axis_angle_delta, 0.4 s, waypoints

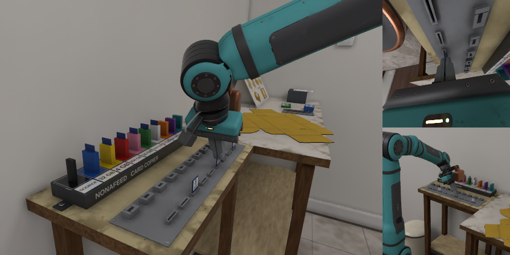R 577 -21 40, 0 -50 -87, 100 1 0, 1. Camera 415 482 258, 41 -87 -29, -90 -44 4

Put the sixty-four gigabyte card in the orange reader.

position: 0.1 0.0 2.2; rotation: -0.02 0.06 1.00 1.5; gripper: 0.0
